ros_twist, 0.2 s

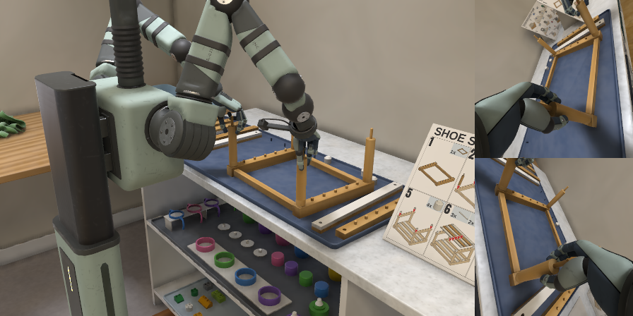R 376 -260 156, 0 0 -100, 88 48 0, 22, tips 11 22 105, 21 57 105, 5 55 105, -8 35 48. L 391 66 157, 1 1 -100, -75 66 0, 24, tips 13 -23 104, 20 -58 106, 5 -61 105, -8 -34 55. Base. Camera -427 -1072 634, 55 75 -38, 80 -60 -2

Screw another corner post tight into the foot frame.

right_twist: {linear: {x: 0.000, y: 0.004, z: 0.002}, angular: {x: -0.01, y: 0.01, z: 0.78}}
right_gripper: {position: 0.025}
right_thumb: {thumb_x: 0.000, thumb_y: -0.016, thumb_z: 0.001}
right_index: {index_x: 0.001, index_y: 0.012, index_z: 0.001}
right_middle: {middle_x: 0.000, middle_y: 0.013, middle_z: 0.001}
right_ring: {ring_x: 0.000, ring_y: 0.000, ring_z: 0.000}
left_twist: {linear: {x: 0.002, y: -0.002, z: 0.001}, angular: {x: 0.00, y: 0.00, z: -0.77}}
left_gripper: {position: 0.022}
left_thumb: {thumb_x: 0.000, thumb_y: 0.000, thumb_z: 0.000}
left_index: {index_x: 0.001, index_y: 0.011, index_z: 0.001}
left_middle: {middle_x: 0.000, middle_y: 0.000, middle_z: 0.000}
left_ring: {ring_x: 0.000, ring_y: 0.000, ring_z: 0.000}
cmd_vel: {linear: {x: 0.000, y: 0.000}, angular: {z: 0.00}}
